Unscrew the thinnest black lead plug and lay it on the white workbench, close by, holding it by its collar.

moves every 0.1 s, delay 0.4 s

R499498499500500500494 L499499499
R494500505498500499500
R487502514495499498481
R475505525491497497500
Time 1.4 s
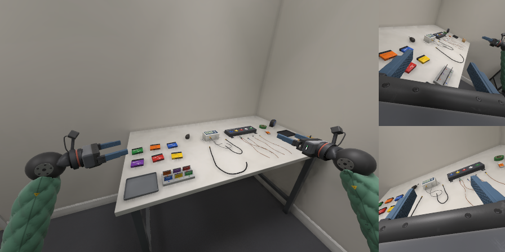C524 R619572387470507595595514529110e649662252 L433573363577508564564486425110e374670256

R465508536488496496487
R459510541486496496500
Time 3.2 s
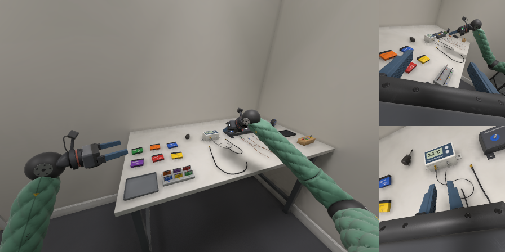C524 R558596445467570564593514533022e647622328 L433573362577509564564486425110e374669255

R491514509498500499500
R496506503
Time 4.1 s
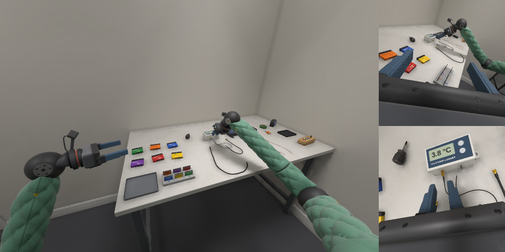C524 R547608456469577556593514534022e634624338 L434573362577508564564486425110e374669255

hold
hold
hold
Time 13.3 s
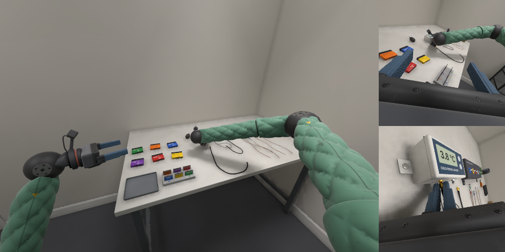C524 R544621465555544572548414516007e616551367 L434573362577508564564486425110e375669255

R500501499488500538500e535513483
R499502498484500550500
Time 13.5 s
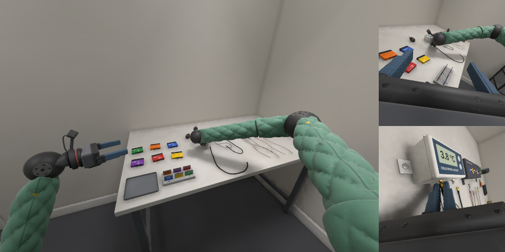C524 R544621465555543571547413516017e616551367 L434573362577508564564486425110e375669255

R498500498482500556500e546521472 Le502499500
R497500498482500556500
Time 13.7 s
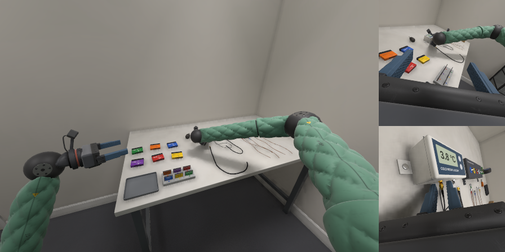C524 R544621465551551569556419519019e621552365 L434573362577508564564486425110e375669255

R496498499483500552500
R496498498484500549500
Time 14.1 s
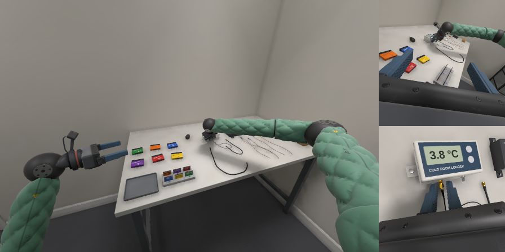C524 R543623465503585553593477530019e640560354 L434573362577508564564486425110e374670254

R498496499487500543500
R498497499488500539500
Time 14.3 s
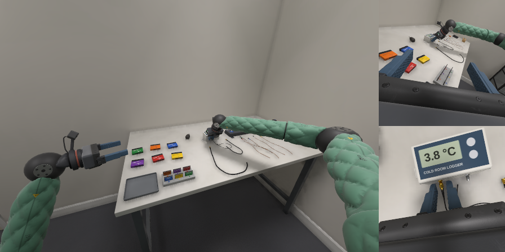C524 R542623465472586543594515531019e646566349 L434573362577509564564486425110e374670255

R498497499491500532481 L500499499
R499498498494500521500e495528498
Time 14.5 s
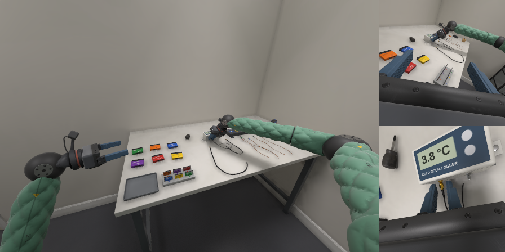C524 R542623465447577534584546528019e650573345 L434573362577509564564486425110e374670254

R499498498
R499496499500500503500
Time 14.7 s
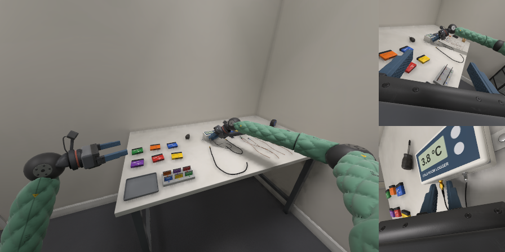C524 R541622465426561528567571522019e651582343 L434573362577509564564486425110e374670254

hold
R500499499
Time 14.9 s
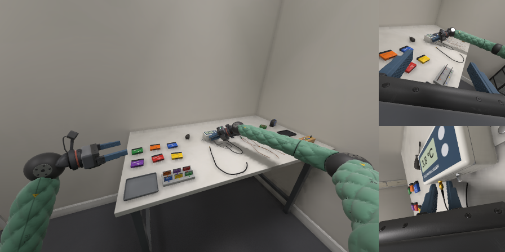C524 R541622465415547525551584516019e651587341 L434573362577509564564486425110e374670254

hold
R500499499501500496500
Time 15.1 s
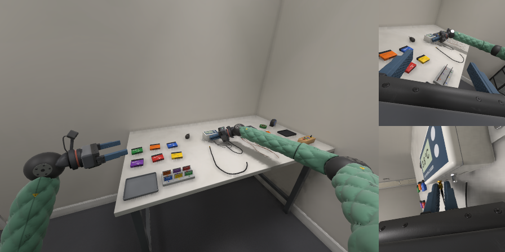C524 R541621465413544524548586516007e651587341 L434573362577509564564486425110e374669255

R500499499503500491500
R500500499505500485500
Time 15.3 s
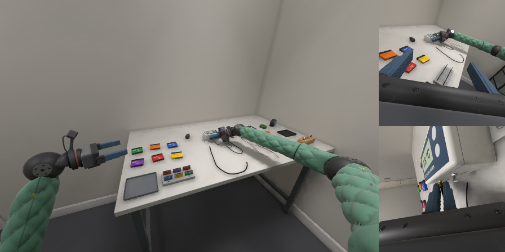C524 R541621465413543524547587516007e651587341 L434573362577509564564486425110e374669255

R500500499506500481500
R500500499508500476500
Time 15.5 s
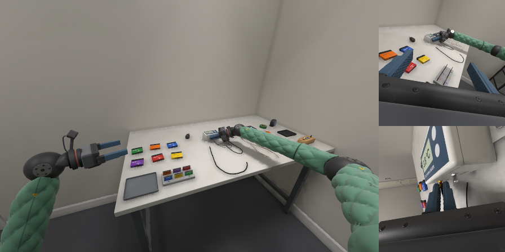C524 R541621465414544524548586516007e651587341 L434573362577509564564486425110e374669255

R500500499509499471500
R500501499510499469500
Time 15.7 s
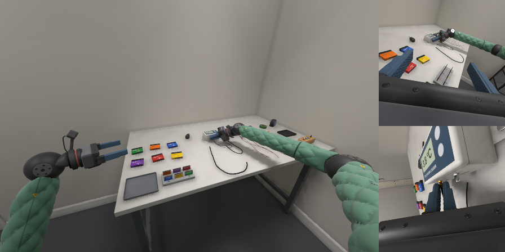C524 R541621465419552526557580519007e651583342 L434573362577508564564486425110e374669255

R500500499510499469500
R500500499511499468500
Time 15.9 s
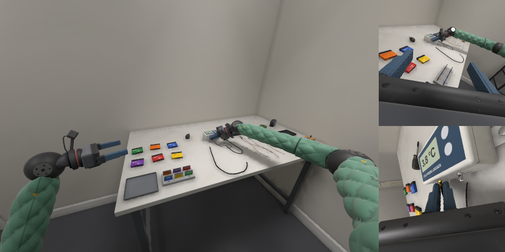C524 R541622465429564529570568523007e651577344 L434573362577508564564486425110e374669255

R501500499510499468500e478478519
R501500499510499468500
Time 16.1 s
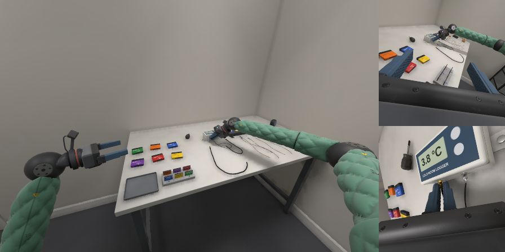C524 R542622465444576534583549527007e649570346 L434573362577508564564486425110e374669255

R501499500510499468500
R501499500511499467500e469484522
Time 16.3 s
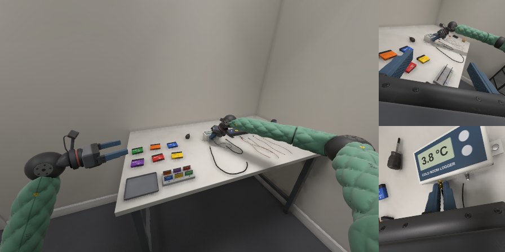C524 R542622465463584541592526530007e647565349 L434573362577508564564486425110e374669255

R501499499510500468500
R502499499510500468500
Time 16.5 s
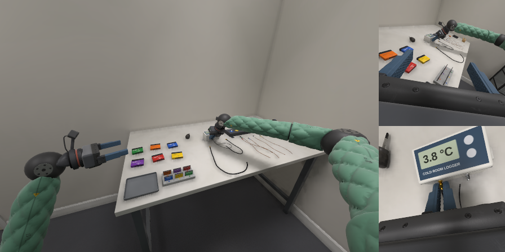C524 R543622465477586545595509531007e645562350 L434573362577508564564486425110e375670255

R502498499510500467500
R502498499509499468500
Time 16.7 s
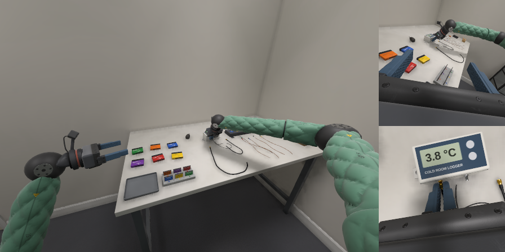C524 R543622465503584554592477530007e638556356 L434573362577508564564486425110e375669255

R502498499509500468500e460493521
R502498498508500473500
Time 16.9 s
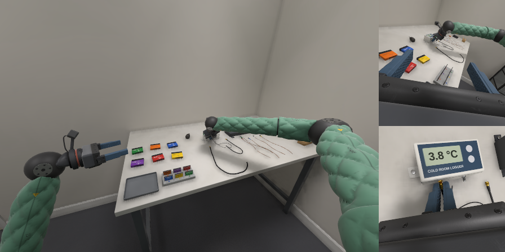C524 R543622465522576561585454527007e632553359 L434573362577508564564486425110e375669255

R501498498506500479500
R501498498503500488500
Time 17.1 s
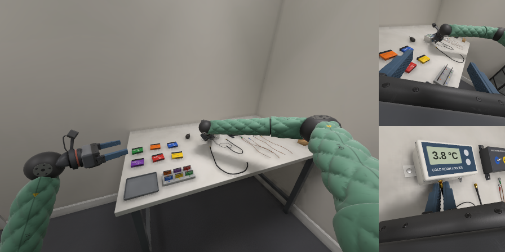C524 R544621465538565566572434523007e626552362 L434573362577508564564486425110e375669255

hold
hold
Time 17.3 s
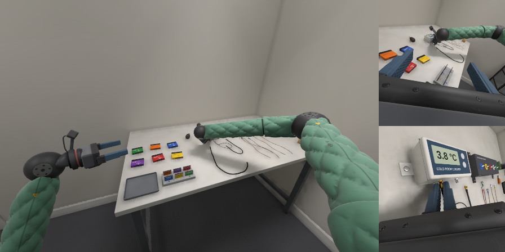C524 R544622465550551570557420518007e619550366 L434573361577508564564486425110e375669254

R502498498
R501498498500501499512
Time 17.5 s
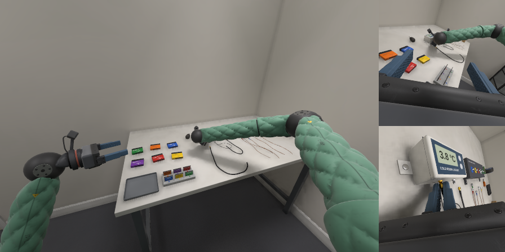C524 R544622465555543572548414516007e616549367 L434573361577508564564486425110e375669254

hold
R500499499499501500500
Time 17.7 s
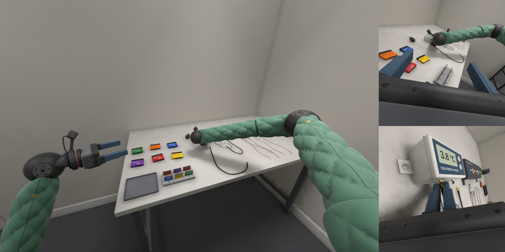C524 R544622465555543572548414516007e616549367 L434573361577508564564486425110e375669254

R500500499497500509500
R499501499493500520500
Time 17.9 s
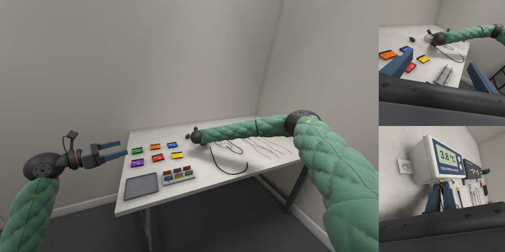C524 R544622465555543572548414516007e616549367 L434573361577508564564486425110e375669254

R499501499488500535500
R498501499484500548500e542515478
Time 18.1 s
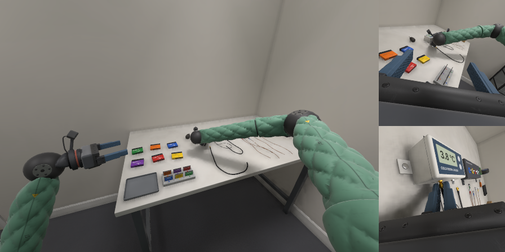C524 R544621465555543571547413516019e616549367 L434573361577508564564486425110e375669254

R498501498482500555500
R497499498482500558500
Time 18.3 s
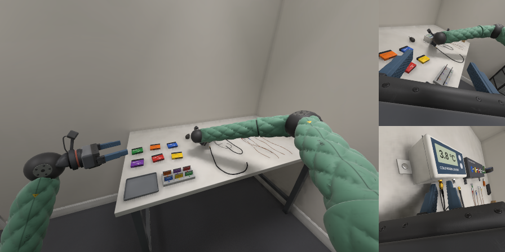C524 R544622465549553569558421519019e620551365 L434573362577508564564486425110e375669254

R497498498483500555500
R496497498485499549500e527530479
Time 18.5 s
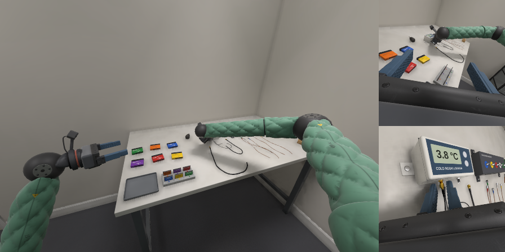C524 R544623465536567564573437525019e624552364 L434573361577508564564486425110e375669254

R496497499485499547500e519532483
R496496499487500544500 L498499499
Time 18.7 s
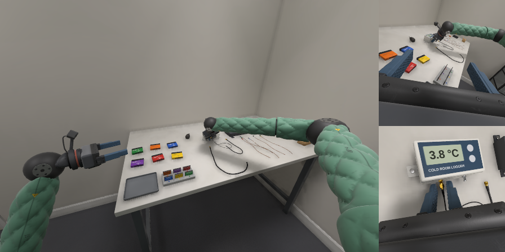C524 R543623465498586551594484531019e639558354 L434573362577508564564486425110e374669255

R497496499487500543500
R498497498488500539500
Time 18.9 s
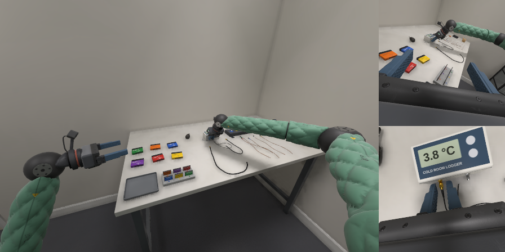C524 R542623465468585541593520531019e646563349 L434573362577509564564486425110e374669255

R498496499490500534500 L500499499
R498496499493500525481
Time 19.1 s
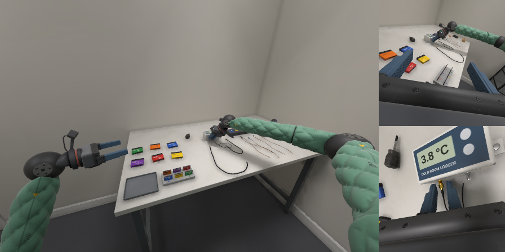C524 R542623465443575533582550527019e649570346 L434573362577509564564486425110e374669255

R498497499497500512500
hold
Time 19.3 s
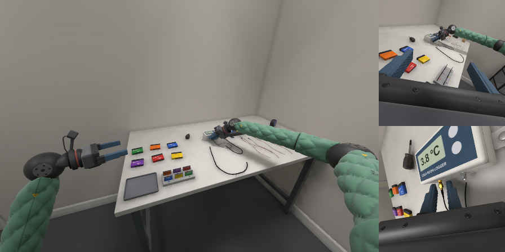C524 R541622465425560527565573521019e651578343 L433573362577509564564486425110e374669255

R499498498500500501500
hold
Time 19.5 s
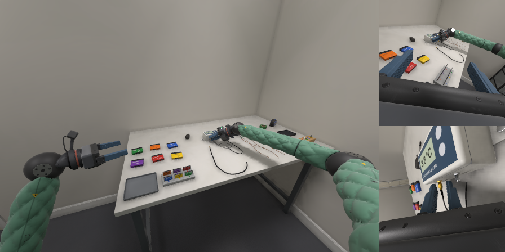C524 R541622465415546524551585516019e651585341 L434573362577509564564486425110e374669254

hold
R500499499501500497500
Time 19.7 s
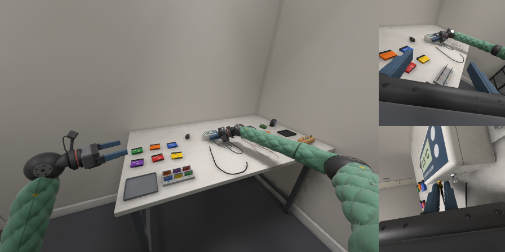C524 R541622465413544524548586516007e651587341 L434573362577508564564486425110e374669254

R500499499502500493500
R500500499504500488500
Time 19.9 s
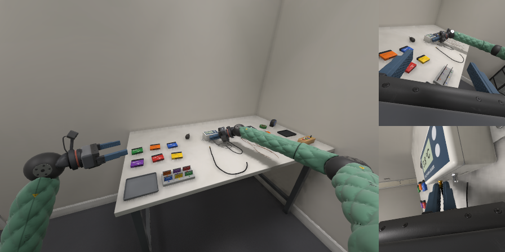C524 R541622465413543524547587516007e651587341 L434573362577508564564486425110e374669254

R500500499506500483500
R500500498507499477500
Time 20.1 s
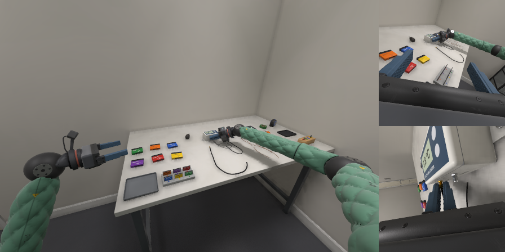C524 R541622465413544524548586516007e651587341 L434573362577509564564486425110e374669255

R500501498509499471500
R500501499510499469500
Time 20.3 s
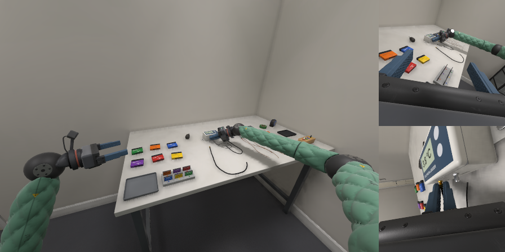C524 R541622465417550526555582518007e651583342 L434573362577508564564486425110e374669255

R500501499510499468500
R500500499510499468500
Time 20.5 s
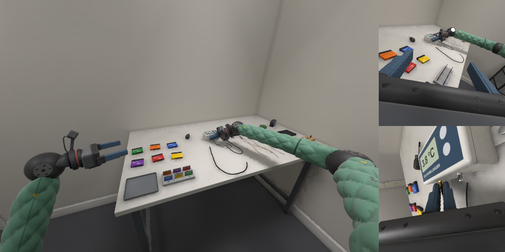C524 R541622465426561528567571522007e651578344 L434573362577508564564486425110e374670255

R501500499511499467500e479475518 Le500500502
R501500499510499468500
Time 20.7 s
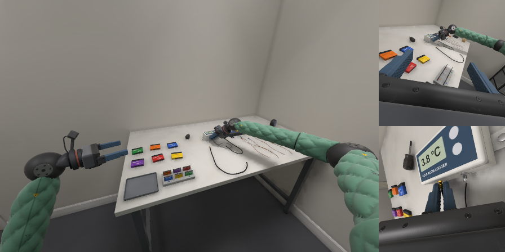C524 R542622465442574534581552526007e650570346 L434573362577508564564486425110e374670255

R501500499510499468500
R501499499510499467500
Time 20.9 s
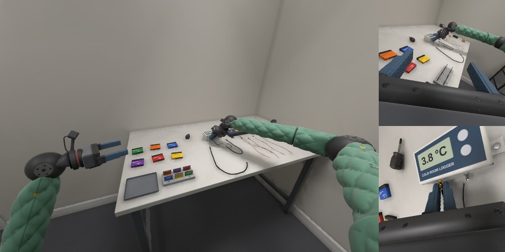C524 R542622465460583539591530529007e647565349 L434573362577508564564486425110e374670255

R501499499510499467500e466485523
R501499499510500468500
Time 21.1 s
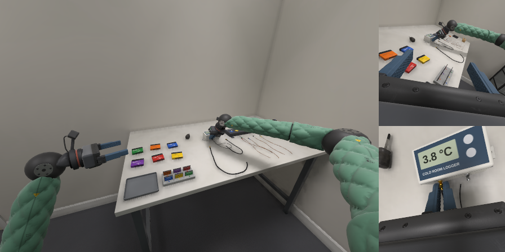C524 R543622465479586546595506531007e644559351 L434573362577508564564486425110e374669255

R502498498510500468500
R502498498510499468500
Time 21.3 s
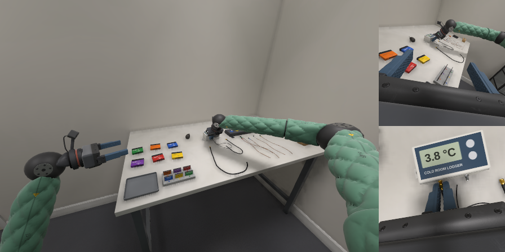C524 R543622465500585553593481531007e639556355 L434573362577508564564486425110e374669255

R502498498509500467500e458491522
R501498498508500471500
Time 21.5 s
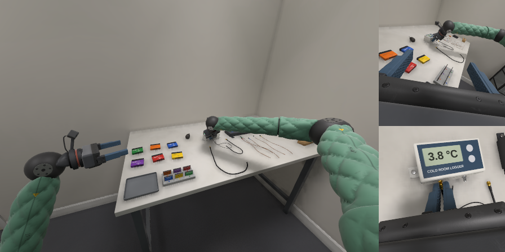C524 R543622465519578559586458528007e633552359 L434573362577508564564486425110e374669255

R501498498506500477500
R501498497504500485500
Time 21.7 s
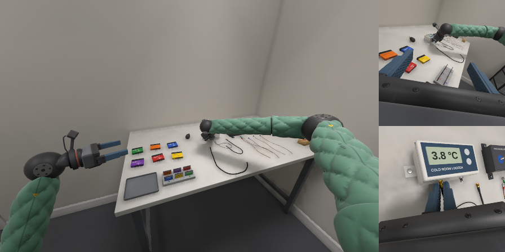C524 R544622465536567565574437524007e627550362 L434573362577508564564486425110e374669254

hold
hold
